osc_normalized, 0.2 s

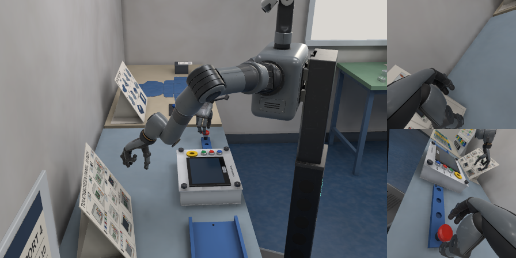R 440 -255 76, 1 0 -100, 9 100 0, 54, tips 17 11 124, 27 82 125, 6 82 125, -13 40 66. L 521 330 152, -1 0 -100, -100 0 1, 57, tips 16 -10 124, 27 -83 125, 6 -83 125, -13 -40 66. Base. Camera -180 1557 928, 32 -85 -41, -93 -36 1

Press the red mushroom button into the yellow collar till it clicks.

[-0.003, -0.001, -0.070, 0.000, 0.000, 0.000, 0.12, -0.001, 0.050, 0.000, -0.003, -0.055, -0.001, 0.000, -0.056, -0.001, 0.000, 0.000, 0.000, 0.000, 0.000, 0.000, 0.000, 0.000, 0.000, -0.19, 0.000, 0.000, 0.000, 0.000, 0.000, 0.000, 0.000, 0.000, 0.000, 0.000, 0.000, 0.000, 0.000, 0.000, 0.000]
